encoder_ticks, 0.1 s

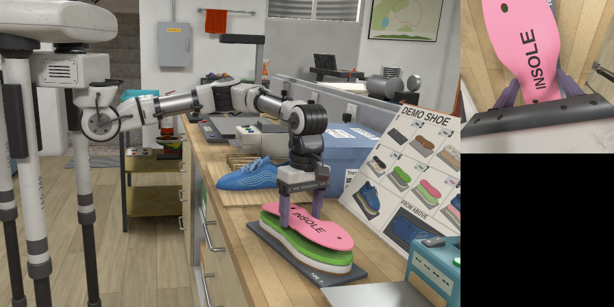R joints -19 102 93 85 -101 -88 -4, 770 -229 76, 1 1 -100, -88 -48 -1, 77. Torso joints 685. Base. Camera 626 -1043 445, -2 96 -27, 100 4 4
1831,3208,3110,3013,893,1048,2003,77,685,0,0,2048

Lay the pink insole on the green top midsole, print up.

1832,3203,3112,3009,893,1046,2007,76,685,0,0,2048
